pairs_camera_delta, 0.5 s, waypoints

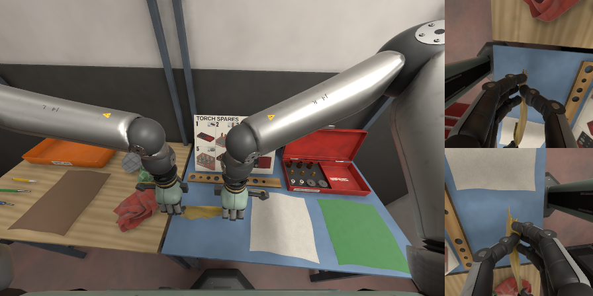R 34 214 500, 0 76 64, -8 64 -76, 0, tips 0 -8 144, 23 -3 144, 0 9 147, -23 1 145. L -157 203 512, -1 76 65, 7 -65 76, 0, tips 0 10 145, 23 4 144, 0 -8 148, -23 0 145. Base. Head 0 45. Camera 671, 0 -70 -71

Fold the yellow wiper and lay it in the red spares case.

R: position x=+0 y=+2 z=+3 rotation rx=-0.6 ry=+0.0 rz=+0.0 thumb thumb_x=+0 thumb_y=+6 thumb_z=-3 index index_x=+0 index_y=+0 index_z=+0 middle middle_x=+0 middle_y=-9 middle_z=-4 ring ring_x=+0 ring_y=-2 ring_z=-1 | L: position x=-1 y=+2 z=+3 thumb thumb_x=+0 thumb_y=-8 thumb_z=-3 index index_x=+0 index_y=+0 index_z=+0 middle middle_x=+0 middle_y=+10 middle_z=-4 ring ring_x=+0 ring_y=+2 ring_z=-1 | base forward=+0 left=+0 turn_left=+0.0
